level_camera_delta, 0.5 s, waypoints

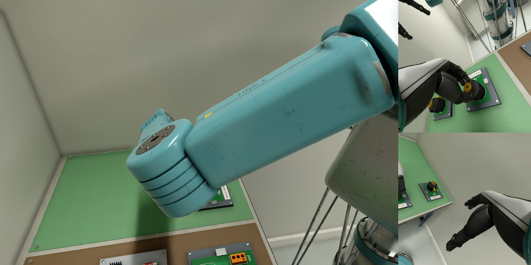R 227 353 630, 0 100 0, -56 0 83, 96, tips 15 -12 123, 21 106 124, 4 106 125. L 8 513 515, 0 100 -1, -90 -1 -43, 28, tips 15 -25 125, 24 -68 125, 6 -68 125. Base. Camera 1434, -1 56 83, 100 1 0

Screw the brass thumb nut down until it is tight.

R500499500500500500500 L501500501501401500501t500500500i500500500m500500500 B500500500
